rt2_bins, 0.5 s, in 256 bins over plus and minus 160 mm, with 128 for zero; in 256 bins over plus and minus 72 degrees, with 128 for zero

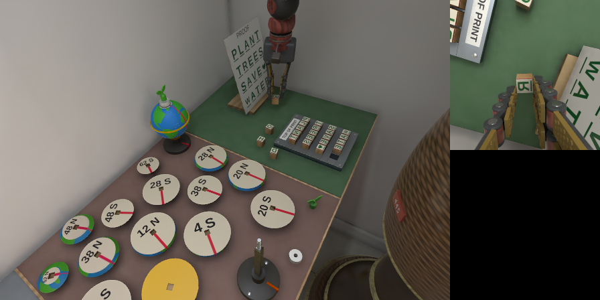R 475 -437 75, 1 -1 -100, 100 -1 1, 21. Base. Camera 438 338 602, 21 -66 -72, -97 -21 -8

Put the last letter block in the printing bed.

0 86 181 140 128 128 209 229 128 128 128
